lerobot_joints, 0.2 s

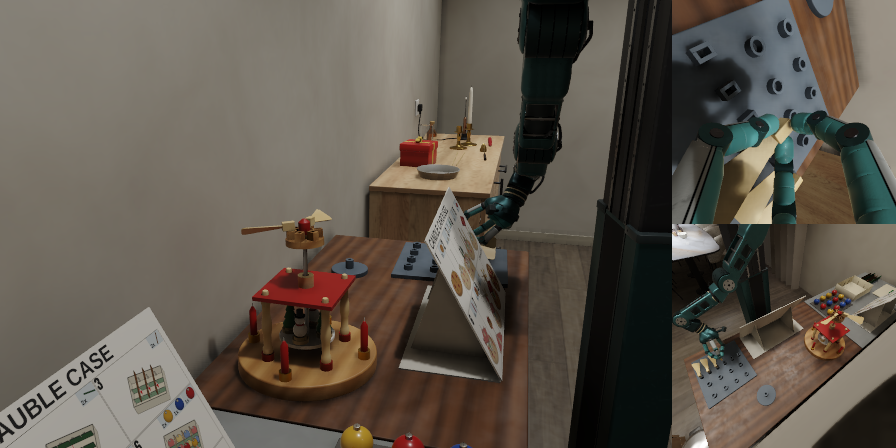R joints 99 39 35 21 -103 -48, 155 -462 95, 73 -18 -66, 22 -85 47, 13, tips 0 -14 153, 14 8 153, -12 7 152. Torso joints 754. Base. Camera 322 1125 612, 11 -95 -29, -99 -12 -1
{"j1.pos": 99.1, "j2.pos": 39.5, "j3.pos": 34.6, "j4.pos": 20.7, "j5.pos": -103.2, "j6.pos": -48.0, "grip.pos": 9, "thumb_x.pos": 0.0, "thumb_y.pos": -14.4, "thumb_z.pos": 152.9, "index_x.pos": 14.1, "index_y.pos": 8.2, "index_z.pos": 152.9, "middle_x.pos": -12.0, "middle_y.pos": 6.9, "middle_z.pos": 152.4, "t1.pos": 754.1, "forward.pos": 0.0, "left.pos": 0.0, "turn_left.pos": 0.0}

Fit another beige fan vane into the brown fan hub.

{"j1.pos": 99.2, "j2.pos": 41.3, "j3.pos": 28.8, "j4.pos": 20.4, "j5.pos": -99.5, "j6.pos": -49.5, "grip.pos": 0, "thumb_x.pos": 0.0, "thumb_y.pos": -9.5, "thumb_z.pos": 150.9, "index_x.pos": 13.9, "index_y.pos": 8.3, "index_z.pos": 152.9, "middle_x.pos": -6.0, "middle_y.pos": 3.5, "middle_z.pos": 149.8, "t1.pos": 771.7, "forward.pos": 0.0, "left.pos": 0.0, "turn_left.pos": 0.0}
